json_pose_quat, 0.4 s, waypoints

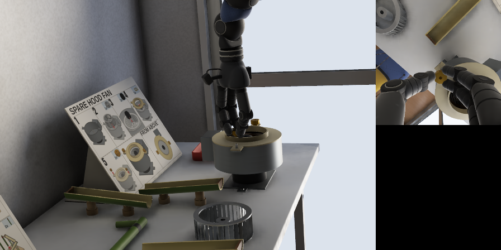R 701 -165 984, 0 0 -100, 79 -61 0, 12, tips 0 -17 176, 15 16 177, -15 19 178. Base. Camera 38 1237 1412, 48 -84 -26, -87 -48 -9
{"arm": {"position": [0.701, -0.165, 0.984], "rotation": [0.000, 0.898, 0.441, 0.000], "gripper": 0.012, "thumb": [0.000, -0.017, 0.176], "index": [0.015, 0.016, 0.177], "middle": [-0.015, 0.019, 0.178]}, "base": [0.000, 0.000, 0.000]}

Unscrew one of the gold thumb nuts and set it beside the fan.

{"arm": {"position": [0.658, -0.137, 0.972], "rotation": [0.002, 0.988, 0.153, -0.002], "gripper": 0.000, "thumb": [0.000, -0.007, 0.172], "index": [0.015, 0.008, 0.174], "middle": [-0.015, 0.010, 0.175]}}
